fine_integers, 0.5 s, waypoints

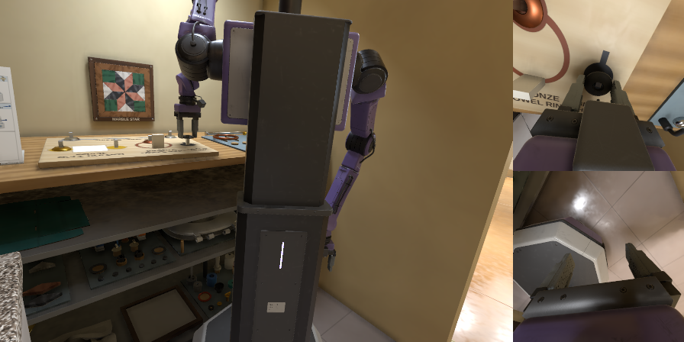R 200 -240 421, 0 0 -100, 0 -100 0, 94. L 375 321 912, 0 0 -100, 57 -82 0, 51. Base. Camera -738 129 1082, 96 -9 -27, -7 -99 7
19992,-23995,42119,-31416,1,3,9400,37509,32122,91223,29932,9466,41,5056,0,0,0

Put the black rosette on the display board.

20009,-23965,42092,-31402,3,-46,9400,37509,32122,89623,30014,9480,82,4057,1,0,-2
